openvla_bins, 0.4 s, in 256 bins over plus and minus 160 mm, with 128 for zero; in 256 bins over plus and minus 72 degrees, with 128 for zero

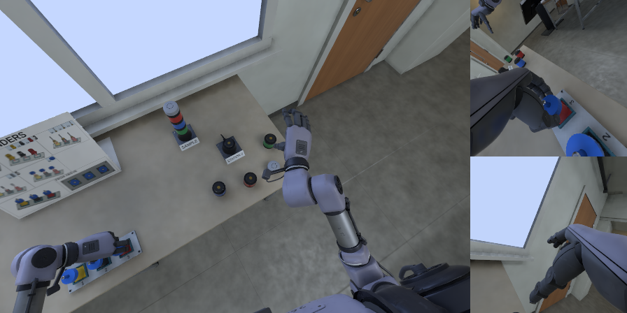R 150 -87 636, -12 -42 90, 24 -89 -39, 96, tips 15 -12 123, 26 105 124, 5 106 125, -16 106 122, -40 102 103. L -416 327 698, 0 35 94, -96 26 -10, 37, tips 16 -20 124, 23 -73 125, 5 -72 125, -12 -43 56, -28 -40 51. Base. Camera 1685, 0 -36 -93

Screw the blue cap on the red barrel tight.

128 128 128 128 128 128 255 128 128 128 128 128 128 128 128 128 128 128 128 128 128 128 128 128 128 128 130 133 60 128 128 128 128 128 128 128 128 128 128 128 128 128 128 128 128 128 128
